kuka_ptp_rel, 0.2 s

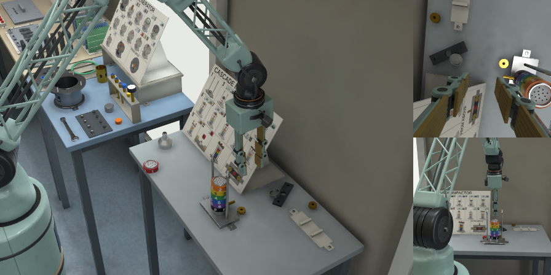R joints 18 33 109 -1 34 -108, 736 -231 1017, 7 -3 -100, -100 -1 -7, 51. Torso joints 152. Camera 6 -1200 2047, 40 68 -61, 86 -51 0

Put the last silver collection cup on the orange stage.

PTP_REL {A1 -0.09, A2 3.18, A3 -0.60, A4 0.09, A5 -6.26, A6 5.05}
